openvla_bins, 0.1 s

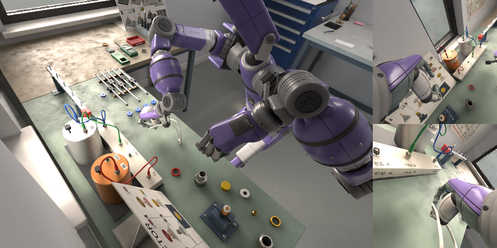R -158 14 921, -6 57 82, -95 -27 12, 0, tips 19 40 107, 21 53 108, 7 45 63, -10 43 56. L 72 63 506, -15 57 80, 94 -17 30, 13, tips 17 -27 106, 17 -67 107, 7 -44 74, -10 -40 66. Base. Camera 720, 11 -68 -73

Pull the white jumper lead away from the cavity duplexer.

118 130 133 126 127 128 1 128 128 128 128 128 128 128 128 128 128 128 128 128 128 128 128 128 128 34 128 128 128 128 128 128 128 128 128 128 128 128 128 128 128
